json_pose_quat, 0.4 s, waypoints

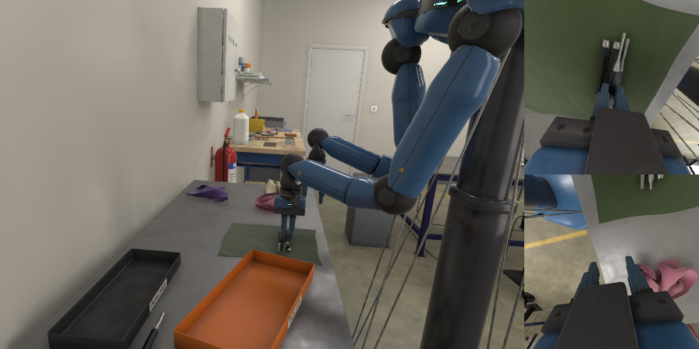R 303 -272 94, 0 0 -100, 100 -2 0, 50. L 394 -81 34, 0 1 -100, -100 2 0, 13. Base. Camera 442 892 469, 4 -97 -24, -100 -6 5
{"right": {"position": [0.303, -0.272, 0.094], "rotation": [0.000, 0.715, 0.699, -0.001], "gripper": 0.050}, "left": {"position": [0.394, -0.081, 0.034], "rotation": [0.003, -0.699, 0.715, 0.002], "gripper": 0.013}, "base": [0.000, 0.000, 0.000]}

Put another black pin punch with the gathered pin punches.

{"left": {"position": [0.394, -0.081, 0.029], "gripper": 0.028}}
